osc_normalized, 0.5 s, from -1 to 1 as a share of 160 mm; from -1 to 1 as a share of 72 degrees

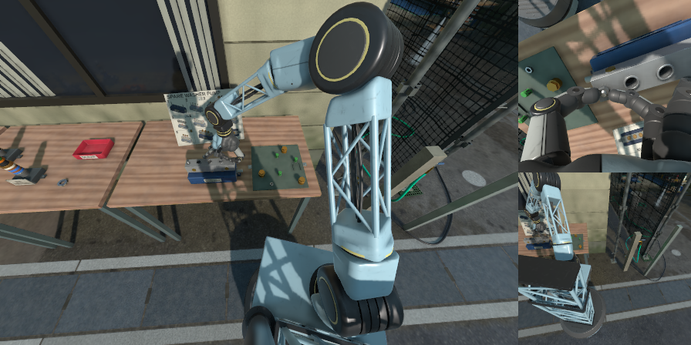R 510 488 955, 0 0 -100, 11 99 0, 13, tips 0 -20 158, 30 123 158, 0 16 161, -30 124 157. Base. Camera 11 220 1626, 56 13 -82, 23 -97 0

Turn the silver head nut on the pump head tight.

[0.009, 0.000, -0.004, -0.005, 0.002, -0.289, 1.00, 0.000, 0.008, -0.012, 0.000, -0.031, 0.022, 0.000, -0.038, -0.021, 0.000, -0.028, 0.025, 0.000, 0.000, 0.000]
